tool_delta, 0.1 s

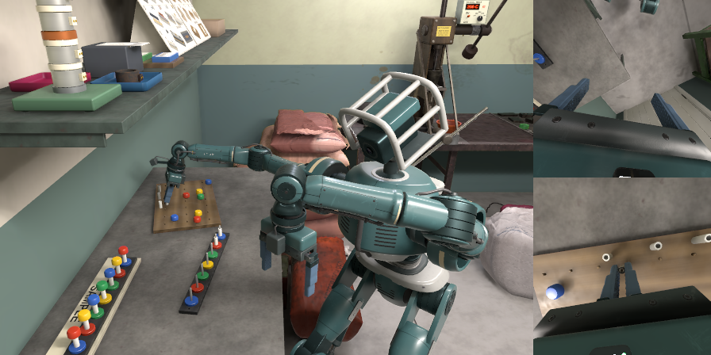R -395 711 1442, -32 94 -9, -29 -1 96, 11. L 40 520 691, 0 100 0, 70 0 -72, 110. Base. Camera 752, 0 40 92, 100 0 0

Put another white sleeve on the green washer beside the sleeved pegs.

R501500498500500500498 B500500500
